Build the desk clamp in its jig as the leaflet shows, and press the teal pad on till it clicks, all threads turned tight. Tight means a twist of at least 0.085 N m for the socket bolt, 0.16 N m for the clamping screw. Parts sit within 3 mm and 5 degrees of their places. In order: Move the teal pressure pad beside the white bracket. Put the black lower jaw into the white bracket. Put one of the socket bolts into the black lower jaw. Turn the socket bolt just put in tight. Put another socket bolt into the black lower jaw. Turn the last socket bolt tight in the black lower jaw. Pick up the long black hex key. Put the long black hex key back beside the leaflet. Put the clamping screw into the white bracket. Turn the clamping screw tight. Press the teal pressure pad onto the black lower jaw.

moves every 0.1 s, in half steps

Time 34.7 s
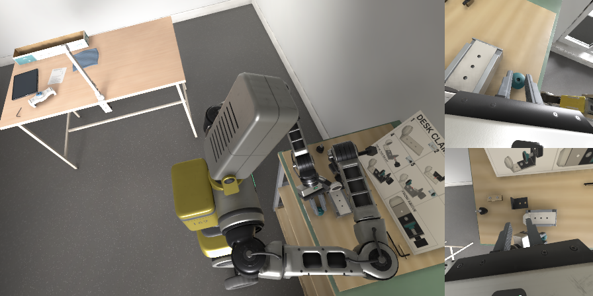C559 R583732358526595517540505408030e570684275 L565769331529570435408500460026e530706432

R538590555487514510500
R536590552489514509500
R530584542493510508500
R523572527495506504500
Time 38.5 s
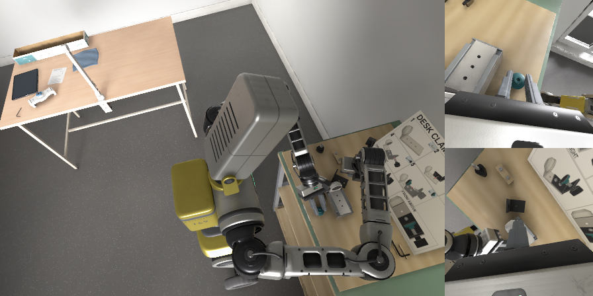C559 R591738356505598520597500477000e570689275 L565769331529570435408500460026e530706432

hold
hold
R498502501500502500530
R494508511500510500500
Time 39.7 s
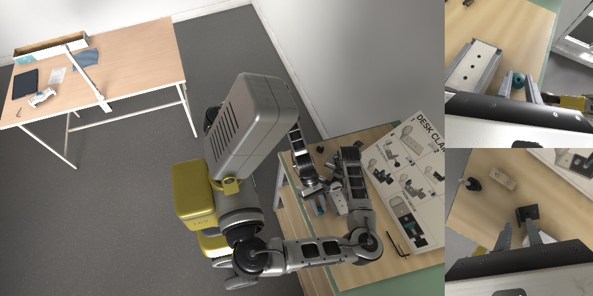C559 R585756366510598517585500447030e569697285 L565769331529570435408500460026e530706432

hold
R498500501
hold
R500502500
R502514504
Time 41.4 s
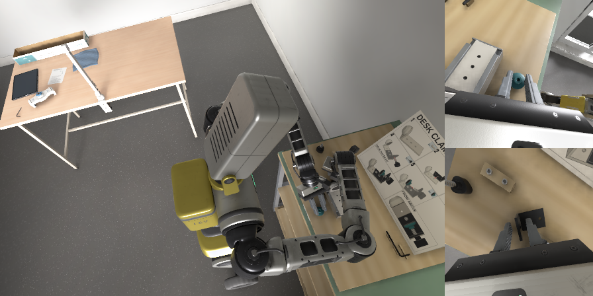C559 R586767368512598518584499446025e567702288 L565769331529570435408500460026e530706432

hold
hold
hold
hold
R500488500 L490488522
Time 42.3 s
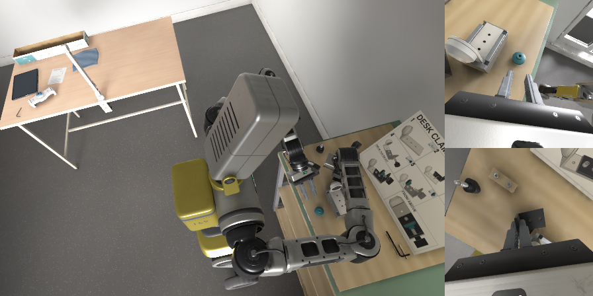C559 R585758368511598519588500452005e568698286 L555764349530570436410498456026e515700447

R491406475500424500500 L474442613492436526500e378468570
R491414465500406500500 L509438588489420534500e417476539
R488430459498400501500 L533444569488414536500e462482517
R490448452498398501500 L546452554488412536500
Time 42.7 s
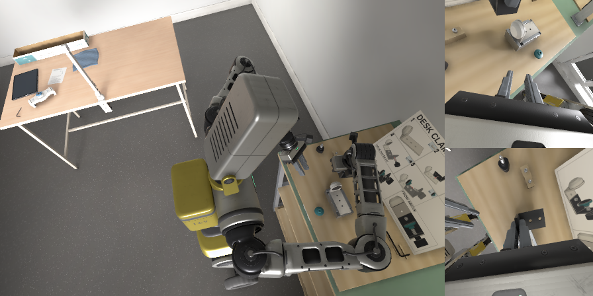C559 R583740361498598521599499514005e570689279 L555752369545575451448477418026e496695457

R492464442500396500500 L552458547490410535500
R495482434501396502500 L555466539490410535500
R499498430500396500500 L558474536490410535500e564486476
R505516428500398500500 L560484532488410536500
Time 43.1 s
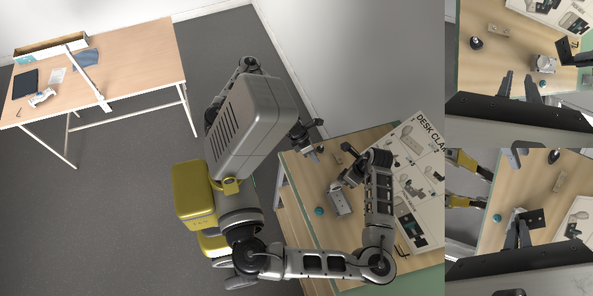C559 R582735348484598514562499579005e570688272 L566744378548584477517465408026e505693454

R510532425498398501500 L561490529488412536500
R518550424498402501500 L561500528490412535500
R521564429500410500500 L561510529490412535500
R518568448500434500500 L560520530489412534500e557504455
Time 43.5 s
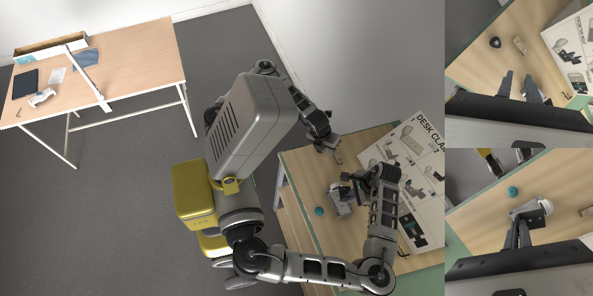C559 R585745332478598499495500600005e569693266 L579744384533594496577471443026e520692445

R511566471500460500500 L557530534489412534500e553504452
R506550489 L553542540490412535500
R501530497 L548554540491418533500
R500512500501500497500 L535560530493436523500
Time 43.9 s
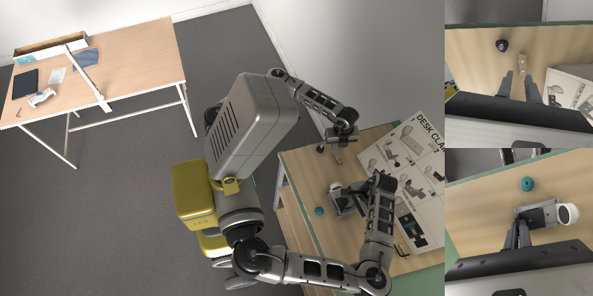C559 R587756328479598495478500598005e568697265 L591753392507600501600493504026e530695435

L522560521496460515500
R500500500500500500500 L512546512499480507500
L506530504
L500516500
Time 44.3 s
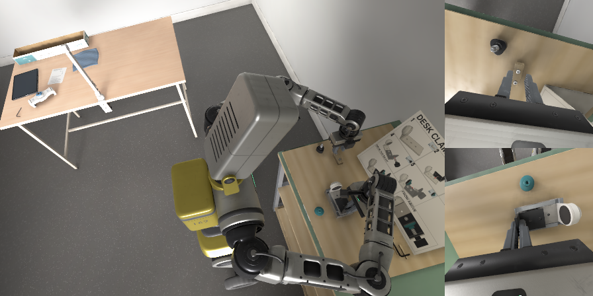C559 R587757328479598495478500597005e568698265 L594763395499600500597501523026e532700431

hold
hold
hold
R498502501499498507500
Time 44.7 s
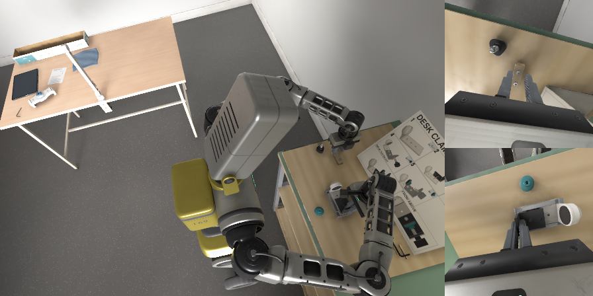C559 R587757328479598495478500598005e568698265 L594763395500600500597500523026e532700431

R496504502498498514500
R496506502497500512500
R498506501499500507500
R503506501
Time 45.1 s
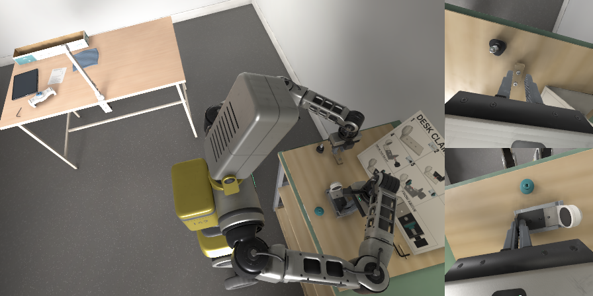C559 R586758328472596494477500597005e568699268 L594763395500600500597500523026e532700431

R507502501499500498500
R504502500501500493500
R498502501502500490500
R497504499504500489500
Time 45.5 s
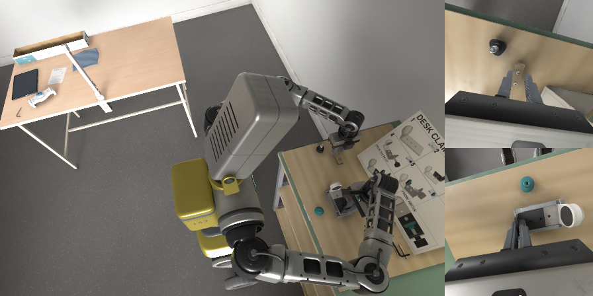C559 R587759328475597494477500597005e568699267 L594763395500600500597500523026e532700431

R496504500502500490500
hold
hold
hold
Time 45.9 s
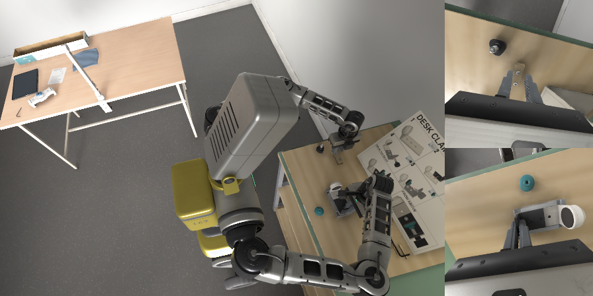C559 R586760328480598495477500597005e568699265 L594763395500600500597500523026e532700431

R500500500500500500518
hold
hold
hold
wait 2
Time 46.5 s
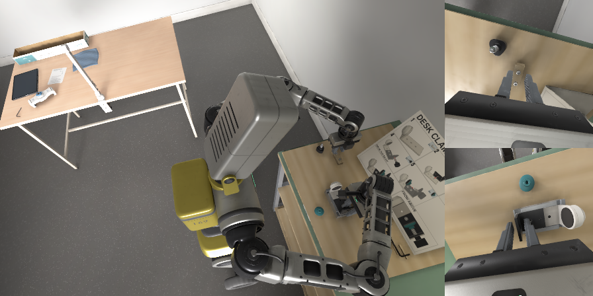C559 R586759328480598495477500597023e568699265 L594763395500600500597500523026e532700431

R500494500
R503484501
R510468498501502502500
R518450496501508502500
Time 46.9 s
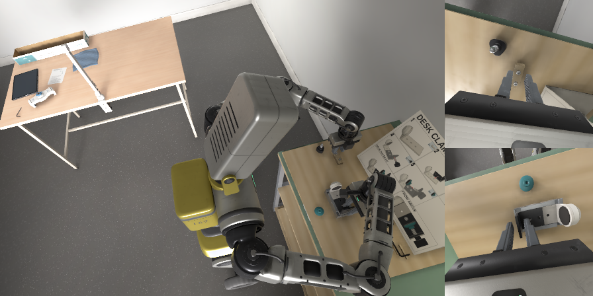C559 R587756328479598496478500597023e568697265 L594763395500600500597500523026e532700431

R533450481502530504494
R556466459506560508500
R572486439508584512500
R576500431508594512500
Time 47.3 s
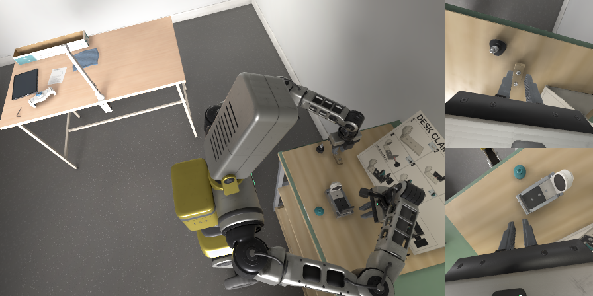C559 R598748320475596508517496598017e567695259 L594763395500600500597500523026e532700431

R575508432508596512500
R575514433508594514500
R577520433508594514500
R577526433508594512500
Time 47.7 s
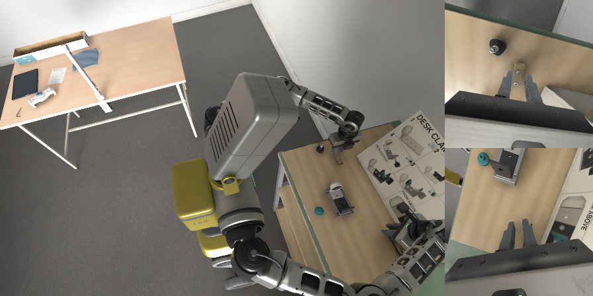C559 R614751306479593531578497563017e564697252 L594763395500600500597500523026e532700431

R563536445506580508500
R542550470505554506500
R522550490502528504500 L501500502
R507538501500510500500
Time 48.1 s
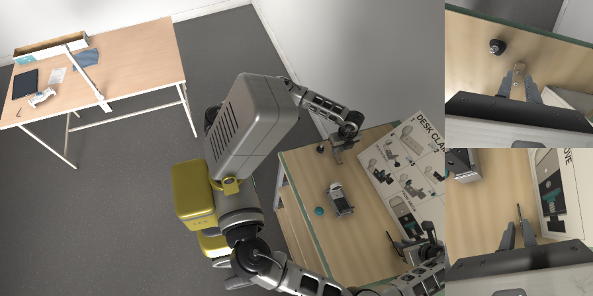C559 R624760298489590541597500524017e563702251 L594763395500600500597500523026e532700431

R500522504
hold
hold
hold
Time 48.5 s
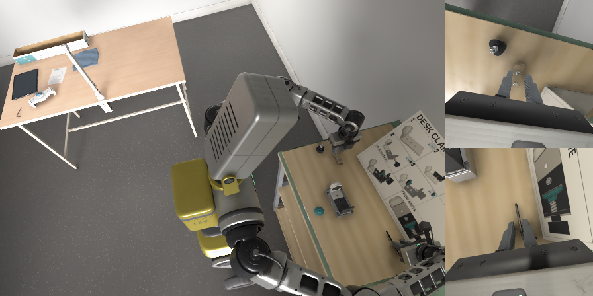C559 R624763299490591541597500524017e563703251 L594763395500600500597500523026e532700431

L499510498
L499520498
L499522498
L499516498
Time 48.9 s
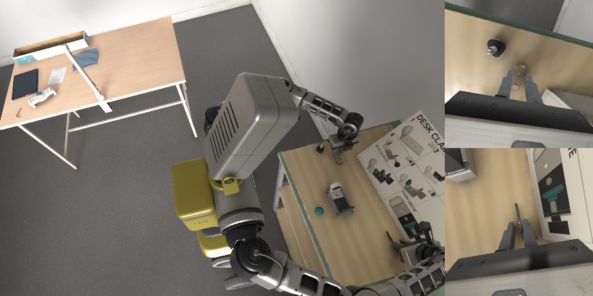C559 R624763299490591541597500524017e563703251 L594766394500600500597500523026e532702430

L500512500
L500510500
hold
L500502500
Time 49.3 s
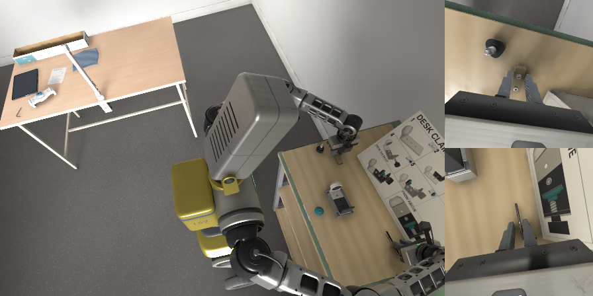C559 R624763299490591541597500524017e563703251 L594768394500600500597500523026e532703430

L501500502499498498474
hold
L500500500
hold
hold
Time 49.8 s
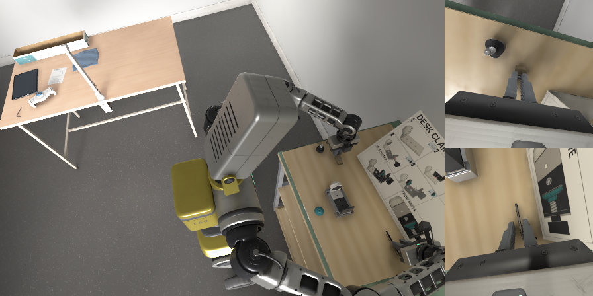C559 R624763299490591541597500524017e563703251 L594768394500600500597500524009e532703430

hold
L500488500
L499476498
L500458480
L501450458499500503500
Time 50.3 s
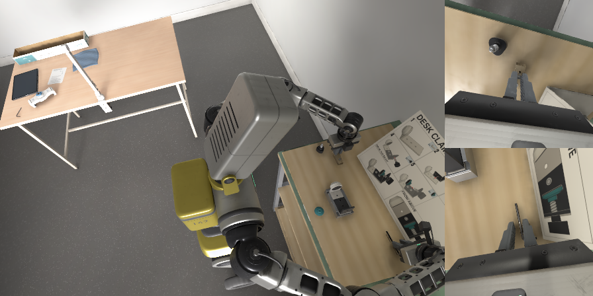C559 R624763299490591541597500524017e563703251 L593764393501600500597499524009e532701431

L500452426
L497458401
L491464386
L485468384
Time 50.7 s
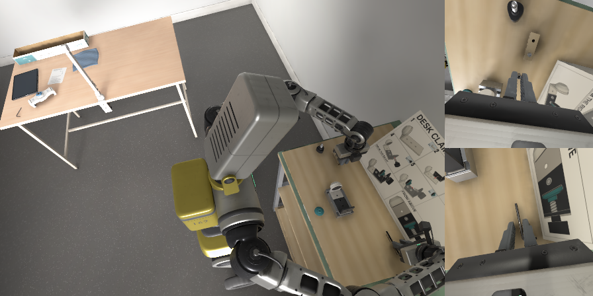C559 R624763299490591541597500524017e563703251 L593754373500600500597501523009e539697421

L481472384
L477476385
L472488388
L468506398
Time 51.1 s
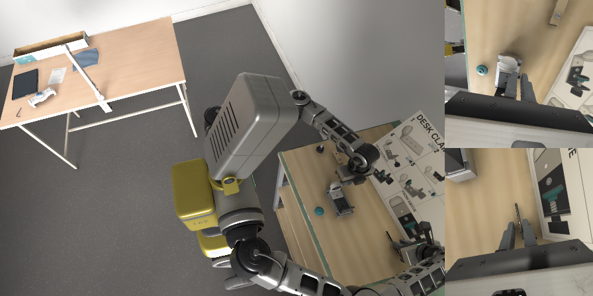C559 R624763299490591541597500524017e563703251 L588749349500600500597500523009e545696407

L478536435
L490560474499502498500
L498556495
L499536498
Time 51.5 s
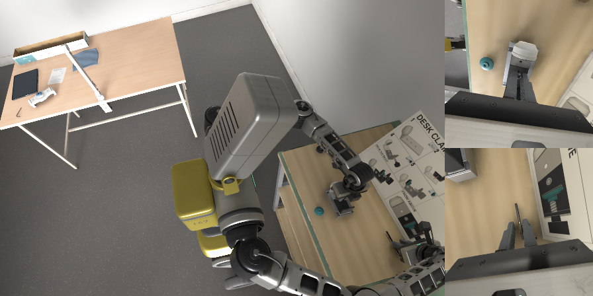C559 R624763299490591541597500524017e563703251 L585759340500600500597500523009e545701401

L500516500
hold
hold
hold
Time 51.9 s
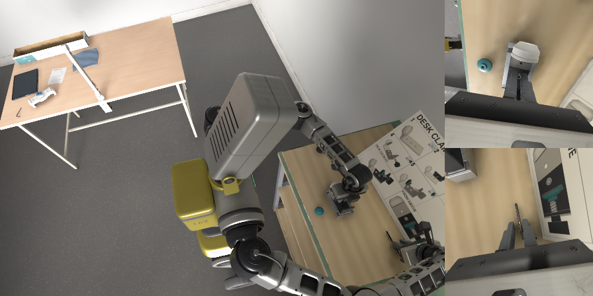C559 R624763299490591541597500524017e563703251 L585761340500600499597500523009e545702401

hold
L499498503503498501500
L499502503
L498506501500500500500
L500508500
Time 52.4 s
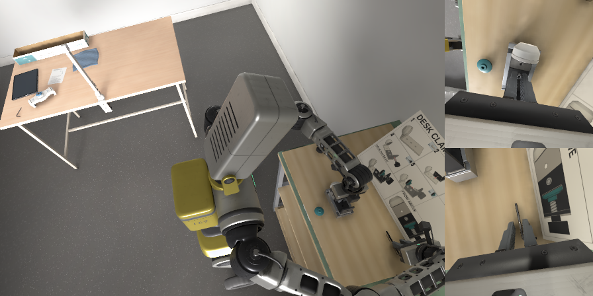C559 R624763299490591541597500524017e563703251 L584762340500600500597500523009e545702400

L500506500
L500506500
L500508500500508500500
L500508500500550500500
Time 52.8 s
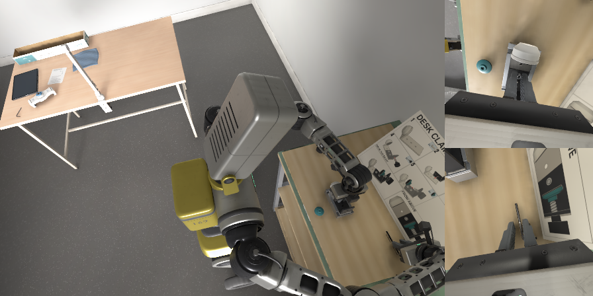C559 R624763299490591541597500524017e563703251 L584762340500600500598500521009e545702400

L500508500500594500500
L500508500501616502500
L500500500500620500500
L500498500500622500500
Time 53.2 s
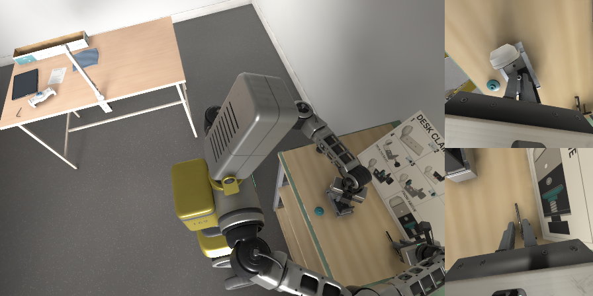C559 R624763299490591541597500524017e563703251 L584763340500600500585500447009e545701400

L499498498500622500500
L499498498500620500500
L499498498499620498500
L499498498499622498500
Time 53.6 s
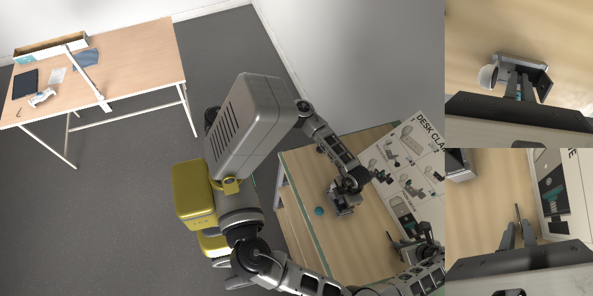C559 R624763299490591541597500524017e563703251 L584763340500600500512500401009e546699400

L499498498500622500500
L499498498500620500500
L497498499500620500500
L498498501500622500500
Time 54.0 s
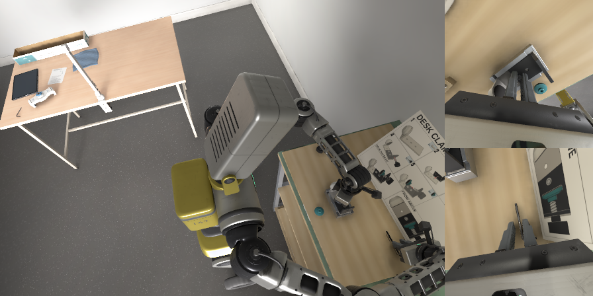C559 R624763299490591541597500524017e563703251 L584763340500600500430500429009e546697400

L498498501500622500500
L498498501500622500500
L498498501500620500500
L498500501501620502500
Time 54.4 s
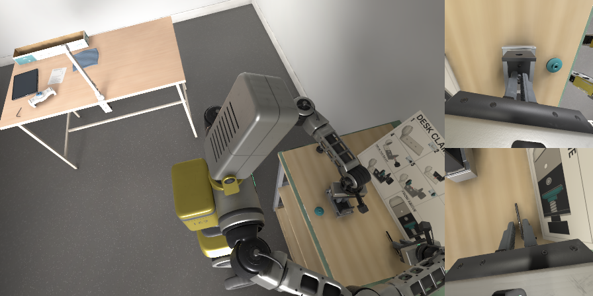C559 R624763299490591541597500524017e563703251 L584763340501600500401501510009e546696401

L498500501501622502500
L498498501500622500500
L498498501500620500500
L499498503500620500500
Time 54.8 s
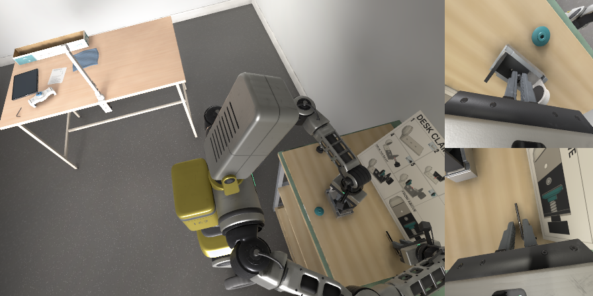C559 R624763299490591541597500524017e563703251 L584763340500600499446501584009e546695400

L499500503502622499500
L499500503502622499500
L498498501503618501500
L499498503501600502500
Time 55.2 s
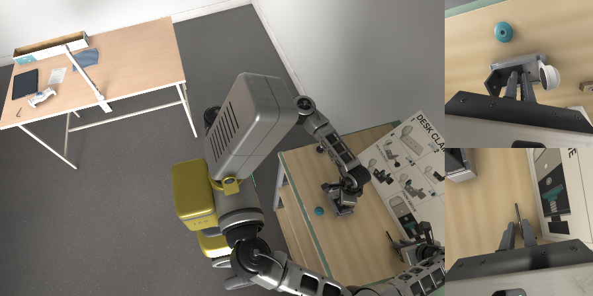C559 R624763299490591541597500524017e563703251 L584763340500600500521500598009e547694400

L499498503500580500500
L501498502500558500500
L501498502502536499510
L501498502502518499505
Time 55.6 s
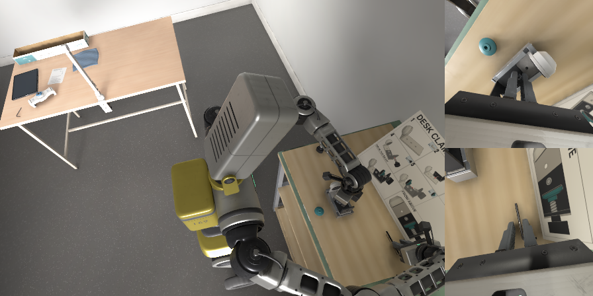C559 R624763299490591541597500524017e563703251 L584763340500600500569500572017e547694400

hold
hold
hold
hold
L500500500500450500500
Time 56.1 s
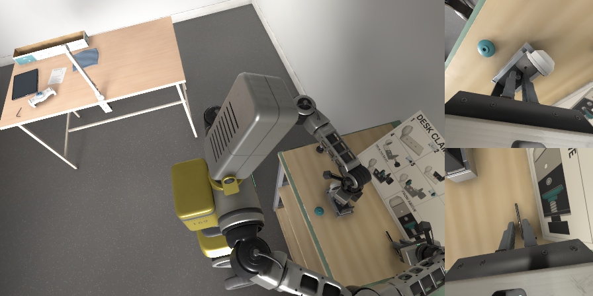C559 R624763299490591541597500524017e563703251 L584763340500600500571500570014e547694400

L498500501500400500500
L498502501498380501500
L498502501498380501500
L499500498500380500500
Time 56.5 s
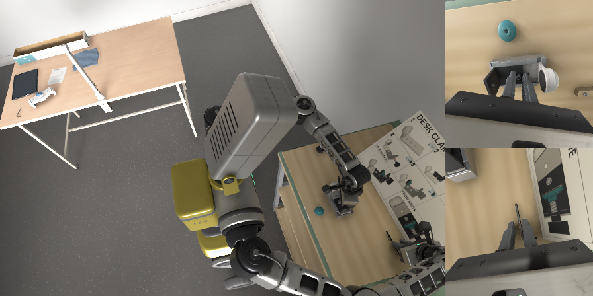C559 R624763299490591541597500524017e563703251 L584763341500600500500500600014e546695401

L499500498500378500500
L499500498500378500500
L500500500500378500500
L499500498500380500500
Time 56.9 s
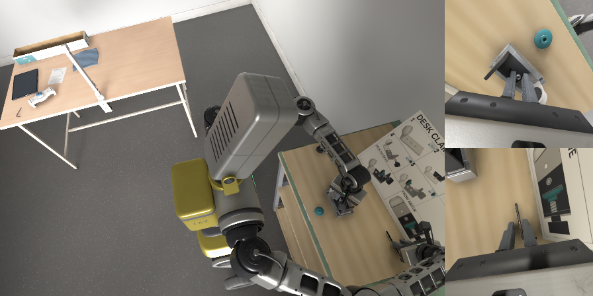C559 R624763299490591541597500524017e563703251 L584763340500600500422500562014e546696400

L499500498500380500500
L500500500500380500500
L500500500500378500500
L500500500500378500500
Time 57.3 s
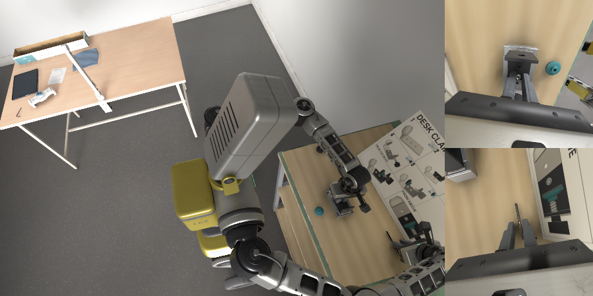C559 R624763299490591541597500524017e563703251 L584763340500600500402500478014e546697400

L502500499499378498500
L502500499499380498500
L500500500500380500500
L500500500500380500500
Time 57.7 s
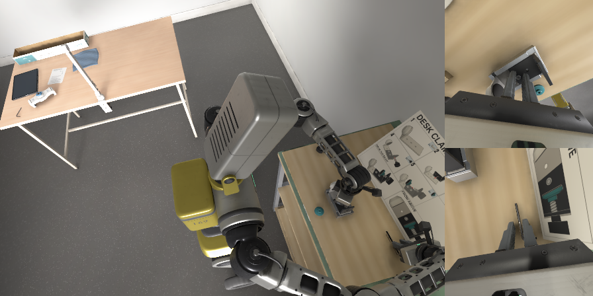C559 R624763299490591541597500524017e563703251 L584763340500600500456500410014e546698400

L502500499500378500500
L500500500500378500500
L500500500500380500500
L501500502500380500500
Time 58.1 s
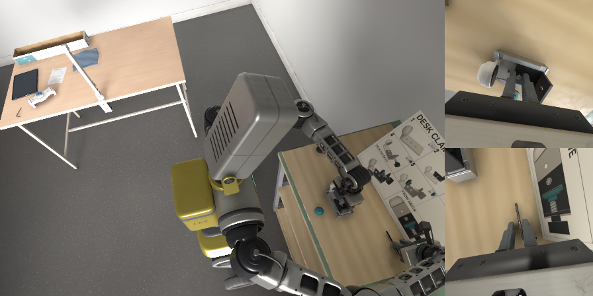C559 R624763299490591541597500524017e563703251 L584763340500600500542500409014e546700400

L501500502500382500500e500502500
L501500502500400500500
L500500500500424500500
L500500500500446500500
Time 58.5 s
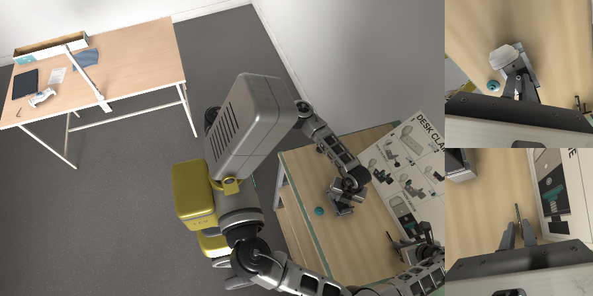C559 R624763299490591541597500524017e563703251 L585763340500600500590500456014e546701400

L500500500500472500486
L500500500500532500500
L499500498500590500500
L499500498500616500500
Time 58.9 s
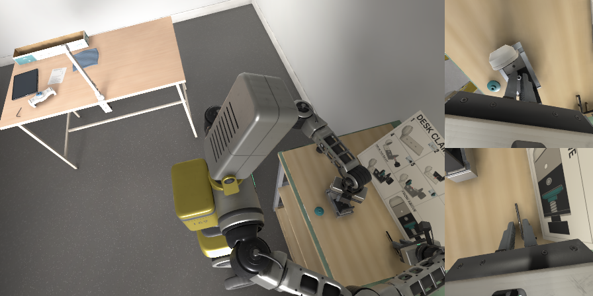C559 R624763299490591541597500524017e563703251 L584763340500600500583500445009e546700400

L499500498500620500500
L499500498500622500500
L499500498500622500500
L499500498500622500500
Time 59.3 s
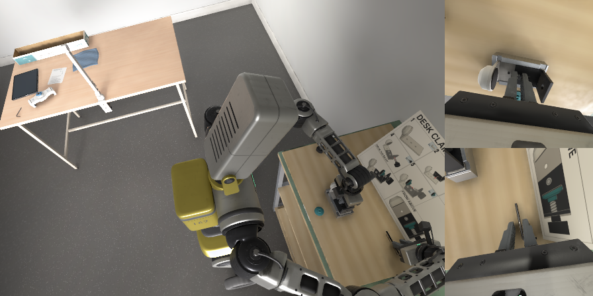C559 R624763299490591541597500524017e563703251 L584763340500600500509500400009e546699400

L497500499500620500500
L497500499500620500500
L497500499500622500500
L498500501500622500500
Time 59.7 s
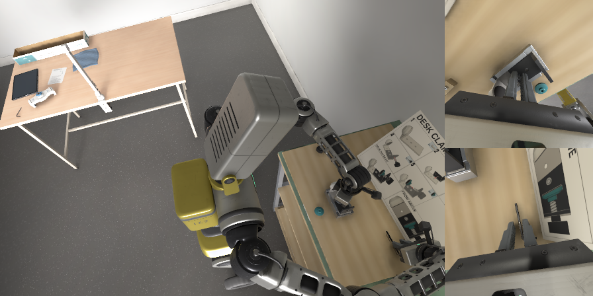C559 R624763299490591541597500524017e563703251 L584763340501600500428501430009e546697400

L498500501501620502500
L498500501501620502500
L498500501500622500500
L498500501500622500500
